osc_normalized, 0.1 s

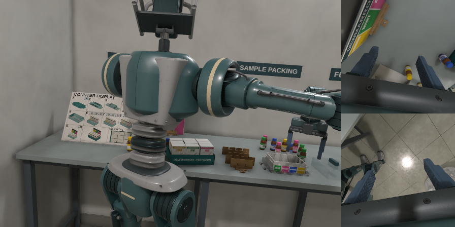R 318 -451 195, -1 0 -100, 0 -100 0, 90. L 566 317 224, 0 -1 -100, -63 -78 1, 70. Base. Camera -642 -494 482, 81 54 -21, 57 -82 7

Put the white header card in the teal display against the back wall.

[0.000, 0.000, 0.000, 0.000, 0.000, 0.000, -0.64, 0.095, 0.065, 0.034, 0.005, 0.010, -0.140, -0.28, 0.000, 0.000, 0.000]
